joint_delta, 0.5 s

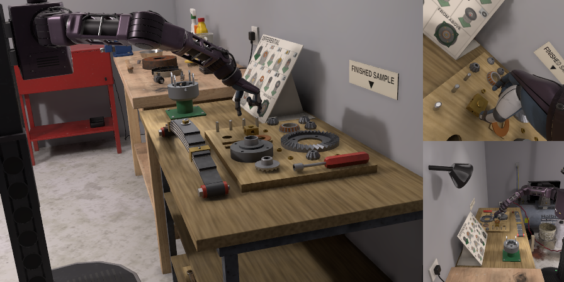R joints 91 52 -118 78 61 -38 59, 606 -323 97, 0 0 -100, 98 -19 0, 33, tips 13 8 105, 13 70 106, 5 37 62, -8 33 55, -18 33 50. Torso joints 719. Base. Camera -91 -1740 514, 35 89 -31, 92 -39 -7

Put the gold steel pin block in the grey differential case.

R495500501498494504504499t500500500i500500500m500500500r500500500l500500500 B500500500
